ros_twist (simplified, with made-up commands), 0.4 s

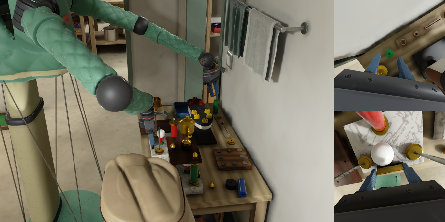R 534 -185 77, 12 7 -99, 9 -99 -6, 71. L 909 206 132, 24 -19 -95, -63 -78 -1, 46. Base. Camera 548 -1619 980, 4 88 -46, 100 -4 0

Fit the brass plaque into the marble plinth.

right_twist: {linear: {x: 0.011, y: -0.001, z: -0.007}, angular: {x: -0.14, y: 0.24, z: 0.00}}
right_gripper: {position: 0.061}
left_twist: {linear: {x: 0.000, y: 0.001, z: 0.000}, angular: {x: 0.00, y: 0.00, z: 0.00}}
left_gripper: {position: 0.046}
cmd_vel: {linear: {x: 0.000, y: 0.000}, angular: {z: 0.000}}
